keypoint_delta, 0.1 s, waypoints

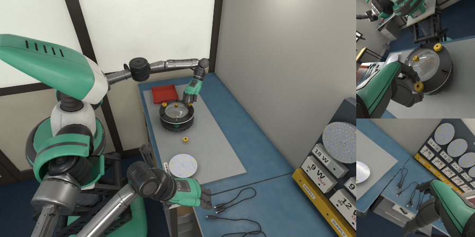R 14 588 287, 0 100 0, 96 0 27, 96, tips 15 -12 123, 21 106 124, 4 106 125, -13 107 122, -28 104 102. L 52 697 909, 0 100 -1, 58 0 82, 28, tips 15 -24 124, 23 -66 125, 6 -69 126, -10 -40 66, -21 -39 60. Base. Camera 1605, -1 67 74, 100 1 0

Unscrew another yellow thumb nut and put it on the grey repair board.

Rt500500500 L500502499493499496506499513t500493500i501503501m500507500r500500500l500500500 B500500500
